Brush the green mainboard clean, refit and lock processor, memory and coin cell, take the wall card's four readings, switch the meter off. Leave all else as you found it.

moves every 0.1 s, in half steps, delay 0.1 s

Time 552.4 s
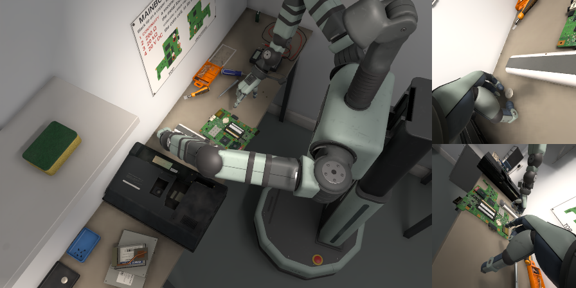C561 R520792461486598490420482443060t512490603i513589604m505536562r491534556e567687500 L448804423500600500546500411018t514482591i514439591m505464563r492466555e493712356

L514496507
L512502505i500501500
L504506501
L502506499
hold
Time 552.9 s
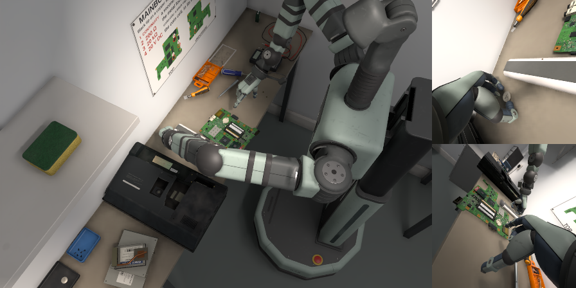C561 R520792461486598490420482443060t512490603i513589604m505536562r491534556e567687500 L450804424500600500547500411018t514482591i514440592m505464563r492466555e494712357

L503504497
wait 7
L503502497t500497500i500502501
Lt501495500i501505501
Li501505500
Li501505500
Lt500498500i500505500
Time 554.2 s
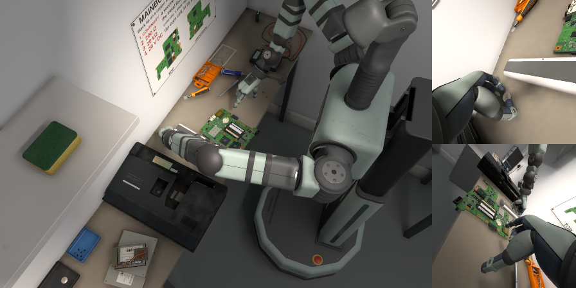C561 R520792461486598490420482443060t512490603i513589604m505536562r491534556e567687500 L450804424500600500547501412011t514478591i515444591m505464563r492466555e494712357

L503500497
Lt500498500i500504501
Lt500501500i500501500
Lt500498498i500503498m500500498r500500499
Lt500497498m500500497r500500497
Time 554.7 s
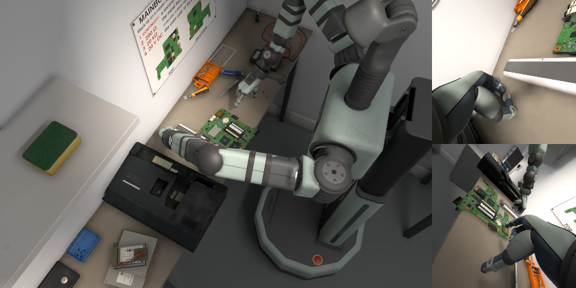C561 R520792461486598490420482443060t512490603i513589604m505536562r491534556e567687500 L450804424500600500547500411008t514477591i515448592m505464563r492466555e494712357

Lt501495498i501504498
L501500498m500500497
Li501506498m500500497r500500498
Lr500500498
Lm500500497r500500498
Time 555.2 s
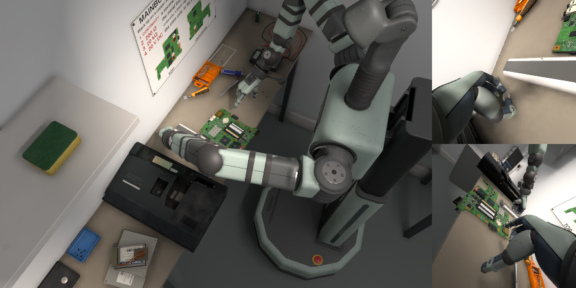C561 R520792461486598490420482443060t512490603i513589604m505536562r491534556e567687500 L450804424500600500546500411008t515476590i515448591m506464558r492466552e494712357

hold
Lm500500497r500500498
hold
hold
Lm500499499r500499498
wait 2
L501498498
L501494498m500499499r500499499
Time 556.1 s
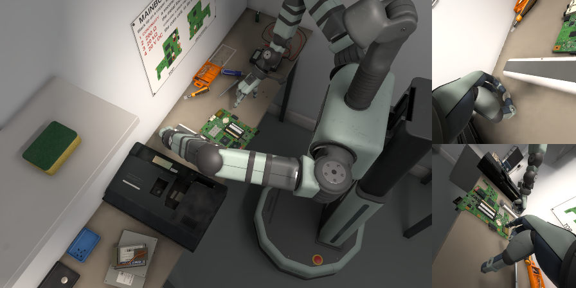C561 R520792461486598490420482443060t512490603i513589604m505536562r491534556e567687500 L450804424500600500546500411008t515476590i515448591m506463553r492465547e494712357

L501490498
L502486499
L500484500
L500484500
hold
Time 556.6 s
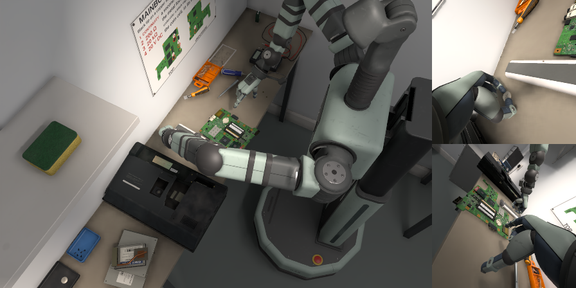C561 R520792461486598490420482443060t512490603i513589604m505536562r491534556e567687500 L450802424500600500546500411009t515476591i515448592m506462552r492464547e494710356

hold
L501498498
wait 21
Lt499496498r500499500
hold
hold
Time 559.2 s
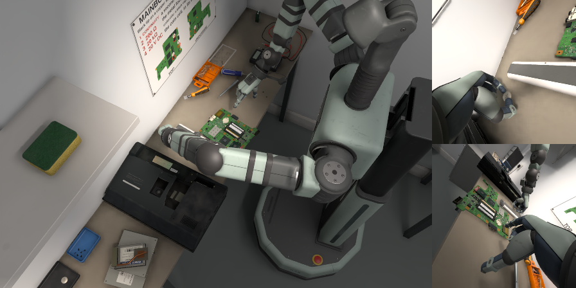C561 R520792461486598490420482443060t512490603i513589604m505536562r491534556e567687500 L450801424500600500546500411009t515476591i515448592m506462552r492464546e494709356

hold
hold
L504476499
L506454500500502500500
L525448510500506500500t500498499i501504498m500501501r500501501
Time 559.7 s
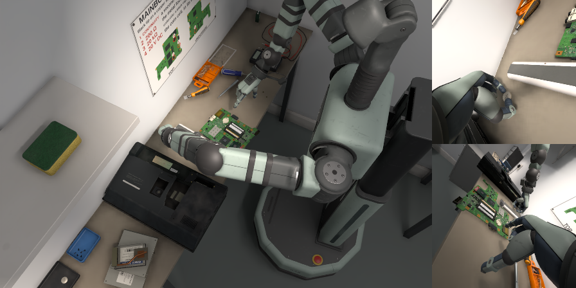C561 R520792461486598490420482443060t512490603i513589604m505536562r491534556e567687500 L450800424500600500546500411009t514476591i515448592m506462552r492463546e494708356

L548460518500512500500t500499499m500501502r500501502
L570478529500516500500m500501503r500501503
L582492534500520500500m500501503
L588498536500522500500i500503499r500501502
L586498537500522500500e505494517
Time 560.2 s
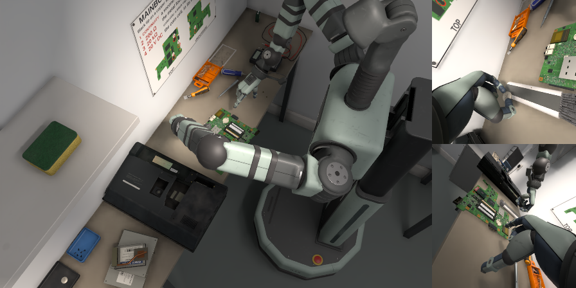C561 R520792461486598490420482443060t512490603i513589604m505536562r491534556e567687500 L464791430500600500536500407008t514476591i515448591m506463555r492465549e495699356

L588498536499522498500
L588500534502522499500
L588498536502522499500
L584498535500522500500
L579506533500520500500
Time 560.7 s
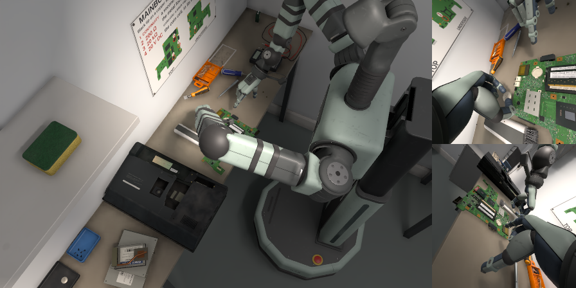C561 R520792461486598490420482443060t512490603i513589604m505536562r491534556e567687500 L487792439500600500517500401008t514476591i515448592m506463556r492465550e497696362

L567516526500516500500
L543530515500510500500
L516536504
L503526497
hold
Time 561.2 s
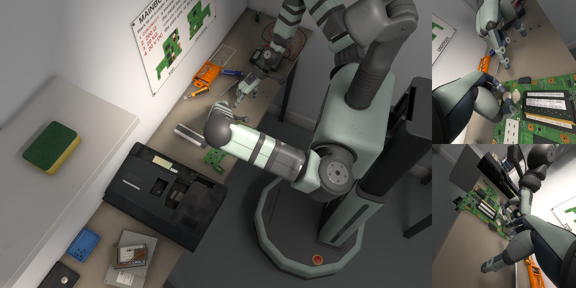C561 R520792461485598490420482443060t512490603i513589604m505536562r491534556e567687500 L501797445500600500505500400008t514476591i515448592m506463556r492465550e499699370

L501500498
hold
hold
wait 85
L504504501
L510510506
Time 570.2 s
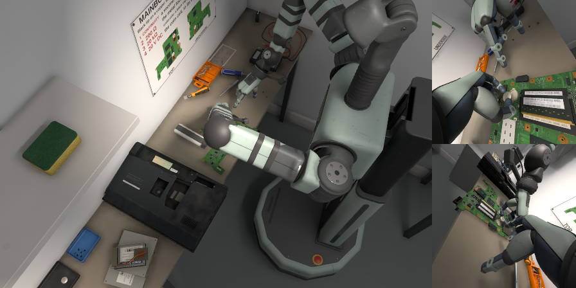C561 R520792461486598490420482443060t512490603i513589604m505536562r491534556e567687500 L501799445500600500505500400008t514476591i515448592m506463556r492465550e499700370

L507512504
L504510501
L501506498
hold
hold
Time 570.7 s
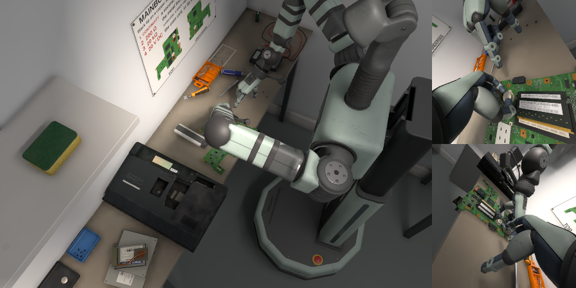C561 R520792461486598490420482443060t512490603i513589604m505536562r491534556e567687500 L502801446500600500505500400008t514476591i515448592m506463556r492465550e499702372

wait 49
L501500498
L501502498
hold
hold
hold
hold
hold
hold
Lt500499500i500502499
Lt499500500i500501500
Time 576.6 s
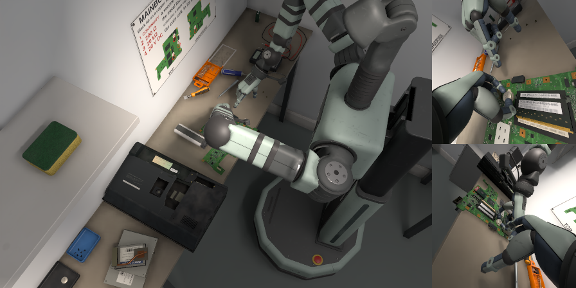C561 R520792461486598490420482443060t512490603i513589604m505536562r491534556e567687500 L502802446500600500505500400008t514476591i515448592m506463556r492465550e499703372

Lt500501500i500499500
hold
Lt500502500i500497500
Lt500505500i499494500m500500503r500501503
Lt500504500i499494500m500500504r500501504
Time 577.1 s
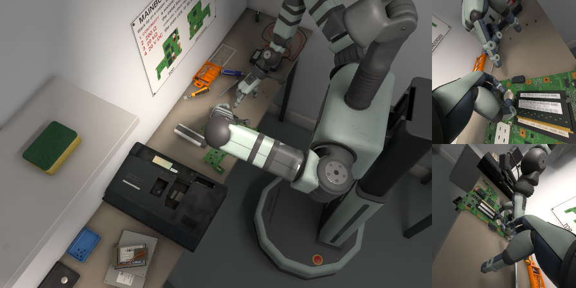C561 R520792461486598490420482443060t512490603i513589604m505536562r491534556e567687500 L502802446500600500505500400010t514477591i515447592m506463556r492465550e499703372

Lt500502500m500500505
Li500498500r500500502
Lr500500502
Lm500500501
hold
hold
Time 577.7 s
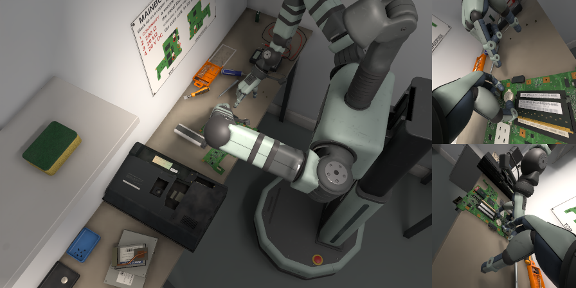C561 R520792461486598490420482443060t512490603i513589604m505536562r491534556e567687500 L502802446500600500505500400016t514481591i514441592m505464562r492466556e499703372

hold
L502482499
L502464499
L501456498
L501460498
L501474498
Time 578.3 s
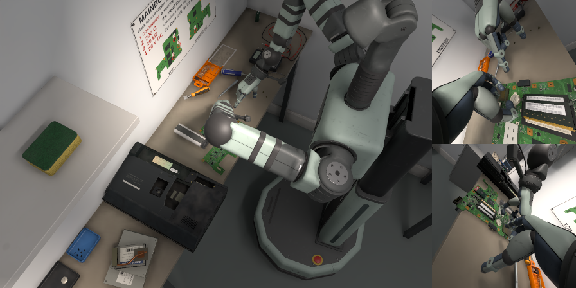C561 R520792461485598490420482443060t512490603i513589604m505536562r491534556e567687500 L502795446500600500505500400016t514481591i514441592m505464562r492466556e500698371

hold
hold
hold
hold
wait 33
L499490498500484500500
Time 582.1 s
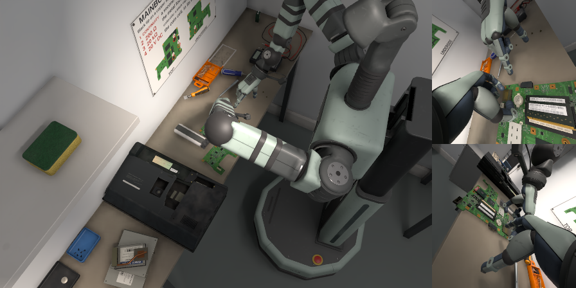C561 R520792461486598490420482443060t512490603i513589604m505536562r491534556e567687500 L502793446500600500505500400016t514481591i514441592m505464562r492466556e500696370

L499480498500466500500e503488497
L499476498502458499500
L501478496502462499500
L499484498500476500500
hold
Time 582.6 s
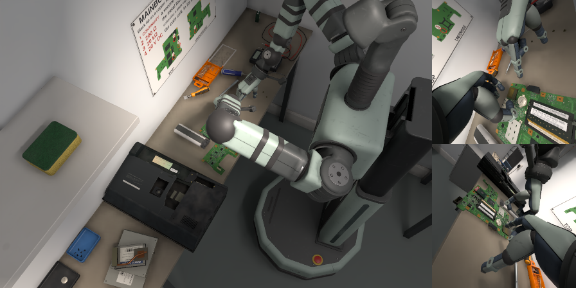C561 R521792461486598490420482443060t512490603i513589604m505536562r491534556e567687500 L502789446501600500533500406016t514481591i514441592m505464562r492466556e501693370

hold
hold
hold
Lt502499500i500498501m500500501
Lt520488502i499484506m499499512r500500504
Lt536472497i501461504m498480536r499495525
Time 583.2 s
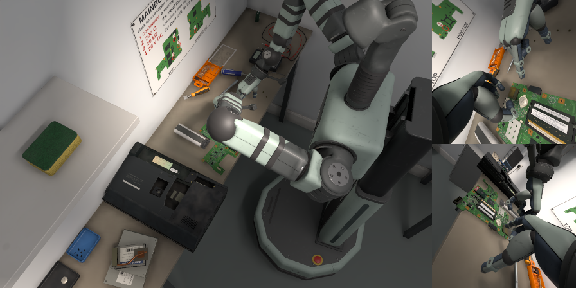C561 R520792461486598490420482443060t512490603i513589604m505536562r491534556e567687500 L502788446500600500535500406016t515480591i514440592m505464563r492466556e502692371

Lt539457486i505452496m498437539r496463544
Lt522450474i506456484m499411511r493425531
Lt499455471i507478488m500427488r494420504
Lt490471480r498448485
Lt491487491i502498499m500495495
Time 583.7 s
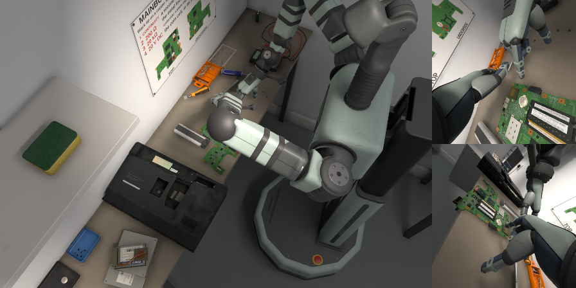C561 R520792461486598490420482443060t512490603i513589604m505536562r491534556e567687500 L502788446501600500534500406029t556421567i520383585m503377592r485391594e502692371

Lt496501502i496514512m500517511r501498497
Lt496516510i492541522m500557516r502532514
Lt488529512i494567520m501581489r505571503
Lt478538505i498562508m502568466r506576473
Lt476534496i500539499m502534463r504549457
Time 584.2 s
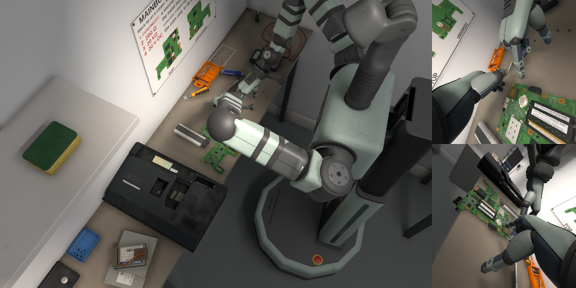C561 R520792461486598490420482443060t512490603i513589604m505536562r491534556e567687500 L502788446500600500534500406000t541433574i514432608m503445596r489435599e502692371

Lt482521496r502516466
Lt491511496i500503499m500502494
Lt494503496i500503499m500501495r500501495
Lt497502497
Lt498501499i500501500
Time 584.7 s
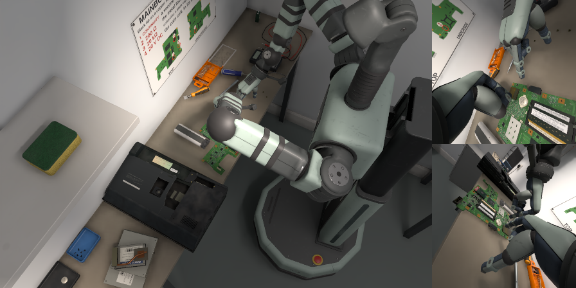C561 R520792461486598490420482443060t512490603i513589604m505536562r491534556e567687500 L502788446500600500534500406000t520462568i514459605m505464565r491466556e502692371

Lt499501500i500501500
Lm500500499
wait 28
L505522497
L507542496
L507546496
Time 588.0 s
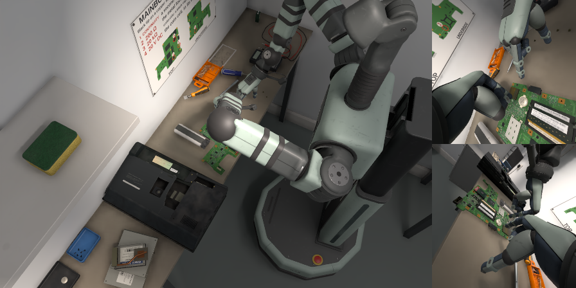C561 R520792461485598490420482443060t512490603i513589604m505536562r491534556e567687500 L502790446500600500535500406000t518463568i515461604m505464562r491467556e502693371

L503536497
L503524497
L501516498
L499510498
L501512498
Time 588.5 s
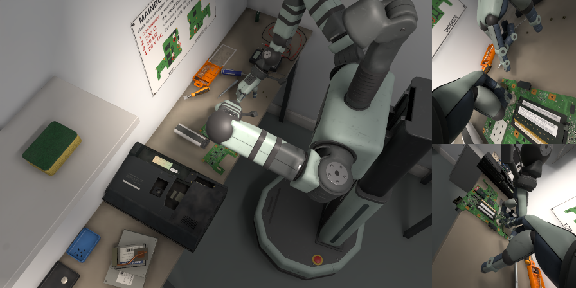C561 R520792461486598490420482443060t512490603i513589604m505536562r491534556e567687500 L503799446501600500534500406000t518463568i515461604m505464562r491467556e501699374

L501516496
L502520493
L504524493
L504528493i499494502
L504528491
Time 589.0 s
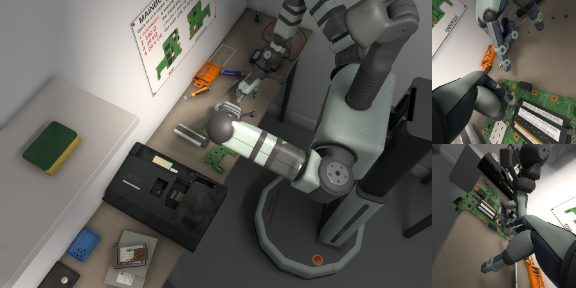C561 R521792461485598490420482443060t512490603i513589604m505536562r491534556e567687500 L502799447500600502535502406000t518463568i515464603m505464562r491467556e501701374

Li499492503
Li498491503
Li498490503
Li498489504
Li498488504
Li498487504
hold
L505530488i498488504
L505534488i498487504
Li498486504
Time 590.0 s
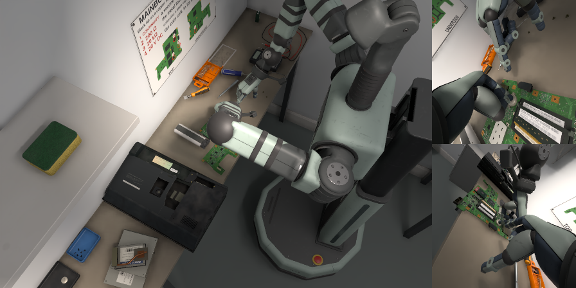C561 R521792461485598490420482443060t512490603i513589604m505536562r491534556e566687500 L502799447500600502535502406000t518463568i515466602m505464562r491467556e501701374

hold
Li497485505
Li497484505
Li497483505
Li496480505
Li496479506
Li496478506
Li496478505
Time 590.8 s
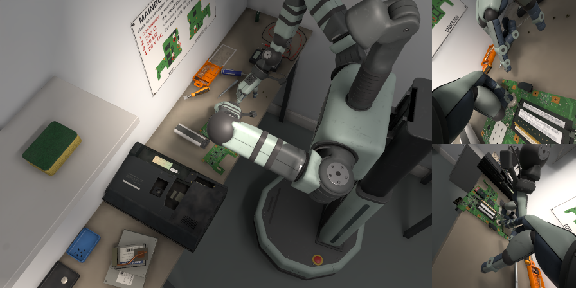C561 R521792461485598490420482443060t512490603i513589604m505536562r491534556e566687500 L502799447500600502535502406000t518463568i515465602m505464562r491467556e501701374

Li496476505
hold
hold
L504518491i496476505
L504498491i496475505
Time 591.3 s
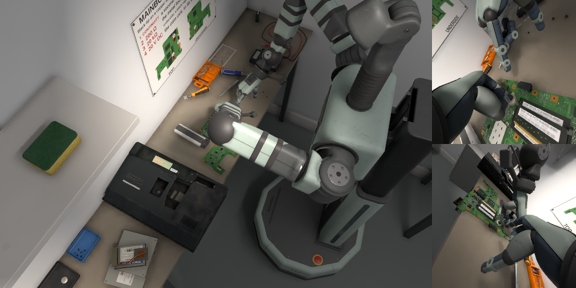C561 R521792461485598490420482443060t512490603i513589604m505536562r491534556e566687500 L502799447500600502535502406000t518463568i515463603m505464562r491467556e501701374

L503478495i496476504
L501460498i497480502e501474487
L503446497501500502500i501505499
L503446495i502513498
L501464498i502513498
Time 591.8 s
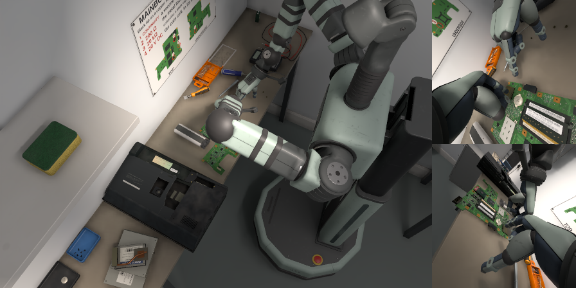C561 R520792461486598490420482443060t512490603i513589604m505536562r491534556e567687500 L503791446500600500534500406000t518463568i512446608m505464562r491467556e501695372

Li501509498
Li501505499
hold
hold
hold
hold
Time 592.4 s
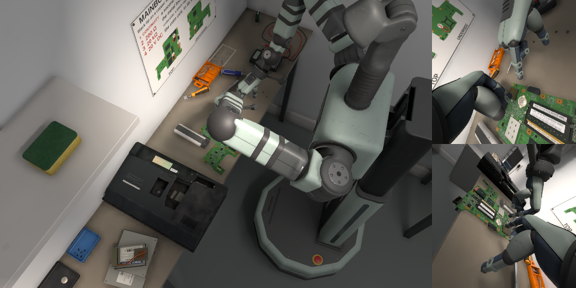C561 R520792461486598490420482443060t512490603i513589604m505536562r491534556e567687500 L502788446500600500534500406000t518463568i515459605m505464562r491467556e502692371

hold
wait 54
L503496497500502500500
L504486493502512499500
L507478486502526499500
L513486478502544499500
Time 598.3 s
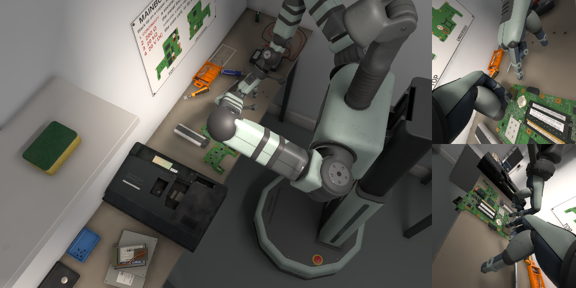C561 R520792461486598490420482443060t512490603i513589604m505536562r491534556e567687500 L503787445500600500531500405000t518463568i515460605m505464562r491467556e502691370

L519502472504558499500
L520512468504566499500
L518512468504568499500
L519512470504570499500
L519512470504568499500
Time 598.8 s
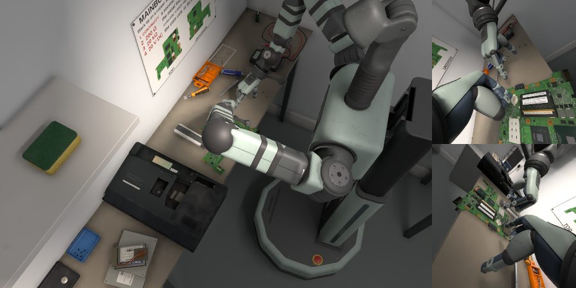C561 R520792461486598490420482443060t512490603i513589604m505536562r491534556e567687500 L507787439502600502481503402000t518463568i515460605m505464562r491467556e499691362

L519510470504562499500e496514501
L516508475504552499500e497514505
L510504485502532499500e498512507
L504502493e499506504
hold
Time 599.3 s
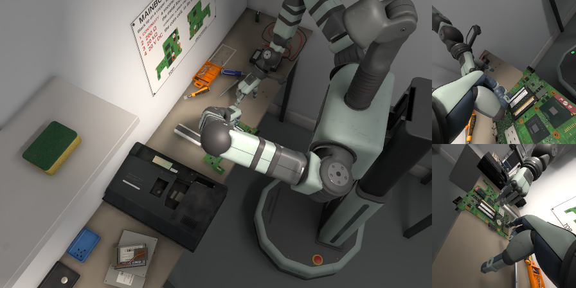C561 R520792461486598490420482443060t512490603i513589604m505536562r491534556e567687500 L511790433504600504436506423000t518463568i515460605m505464562r491467556e498694362

hold
hold
Lt499500502i499498501
Lt499502515i498486503
Lt497516532i498469503
Lt496536534i499458500
